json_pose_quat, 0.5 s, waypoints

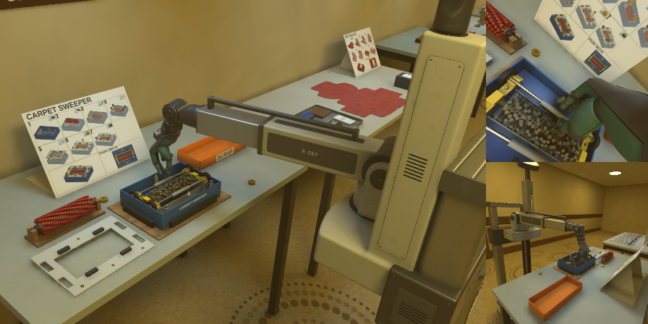R 749 131 98, -34 0 -94, 94 1 -34, 16, tips 15 32 122, 24 63 123, 6 63 123, -9 32 78, -18 33 70. Base. Camera -285 1101 912, 52 -71 -48, -78 -62 8
{"arm": {"position": [0.749, 0.131, 0.098], "rotation": [0.123, -0.692, -0.701, 0.124], "gripper": 0.016, "thumb": [0.015, 0.032, 0.122], "index": [0.024, 0.063, 0.123], "middle": [0.006, 0.063, 0.123], "ring": [-0.009, 0.032, 0.078], "little": [-0.018, 0.033, 0.070]}, "base": [0.000, 0.000, 0.000]}

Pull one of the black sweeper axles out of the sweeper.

{"arm": {"position": [0.748, 0.132, 0.063], "rotation": [0.127, -0.694, -0.697, 0.126], "gripper": 0.008, "thumb": [0.015, 0.038, 0.122], "index": [0.023, 0.059, 0.122], "middle": [0.006, 0.058, 0.123], "ring": [-0.009, 0.031, 0.078]}}
